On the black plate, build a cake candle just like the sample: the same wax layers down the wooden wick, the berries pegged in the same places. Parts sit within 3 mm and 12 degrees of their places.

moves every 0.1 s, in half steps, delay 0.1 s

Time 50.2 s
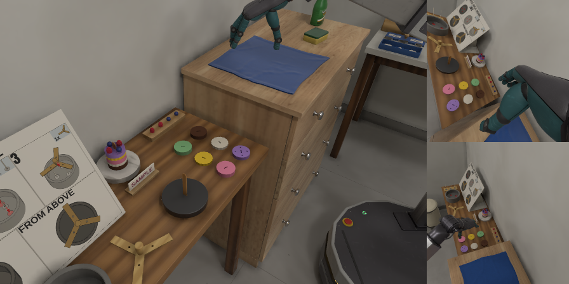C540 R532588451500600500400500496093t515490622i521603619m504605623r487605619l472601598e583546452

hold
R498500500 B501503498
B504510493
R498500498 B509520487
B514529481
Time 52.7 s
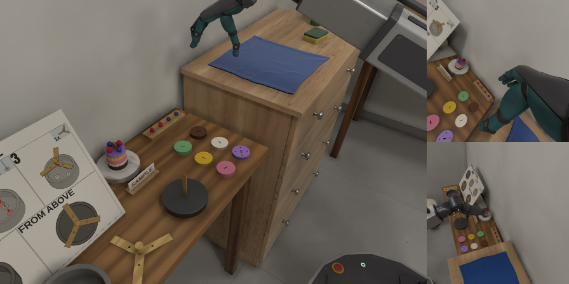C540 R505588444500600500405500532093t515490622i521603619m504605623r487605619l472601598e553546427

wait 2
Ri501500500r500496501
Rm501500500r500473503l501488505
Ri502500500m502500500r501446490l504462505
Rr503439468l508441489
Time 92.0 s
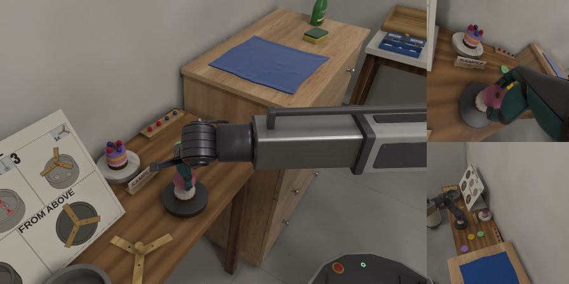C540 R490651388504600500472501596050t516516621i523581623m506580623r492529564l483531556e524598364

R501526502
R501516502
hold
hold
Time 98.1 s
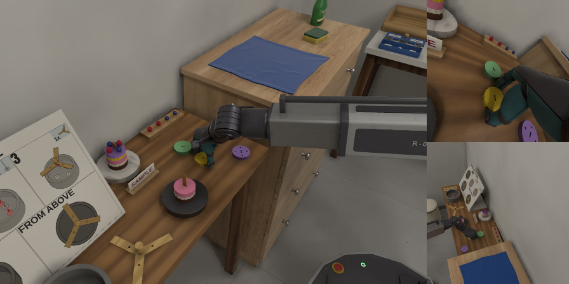C540 R500669428500600499454501589058t515509622i523581623m506583623r492531578l482532570e540613400

Ri500495500m500495500
Rt500501500i500498500m500499500
Rt500506499i500496500m500496499r500499497l501500498
Rt501512498i500494499m500494498r500499496l501499496
R501504502r500499496l502499496
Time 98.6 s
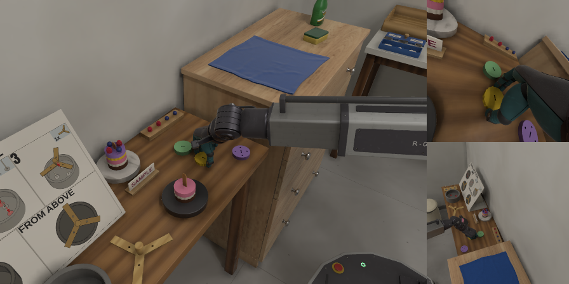C540 R500668428500600499454501589051t515512622i524578623m506578623r492531577l482532569e540613400

Rt501515498i499491500m500492499r500499496l502499496
Ri499491500r500499496l501499496
Rr500499496l501499496
Rr500499496l501499496
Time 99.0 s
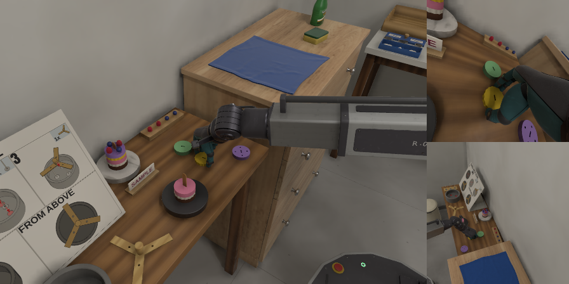C540 R501668428500600499454501589049t516513622i524578623m506577623r492529573l484530563e540613400

Rr500499496
R499502502r500499496l500500498
R499488502r500499496
R499468502
R500442500t500515497r500500497l500501499
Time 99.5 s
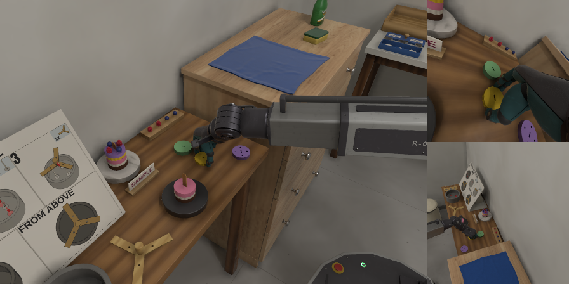C540 R500667429500600500454501589050t516513622i524578623m506577623r492528568l484530559e540612400

R500424500
R499412496
R497408488500502500500m500492498r500500497l500501499
R491416463500508500500
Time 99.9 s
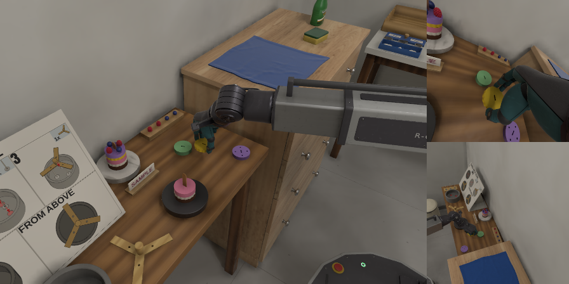C540 R500652428500600500454500589049t515513622i524578623m506577623r492528566l483531557e540599399

R486436439500512500500
R484460417500514500500
R481482408499514498500
R481494406499516498500
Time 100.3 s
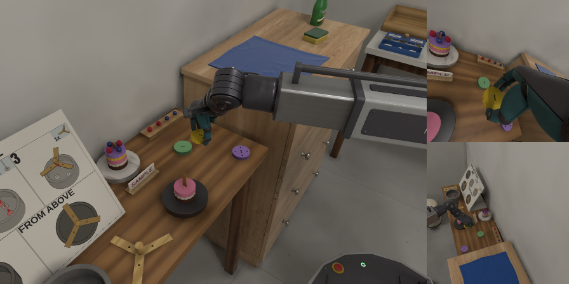C540 R498637415500600500461500592049t515513622i524578623m506577623r492528564l483531556e537587387

R482500411500516500500
R485502429498512501500
R490500453498508501500
R493500477
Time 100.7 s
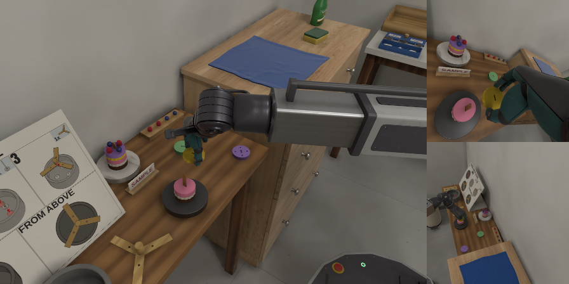C540 R495636396500600501472499596049t515513622i524578623m506577623r492528564l483531556e531587370

hold
hold
hold
R501500502t502514497r500501498
hold
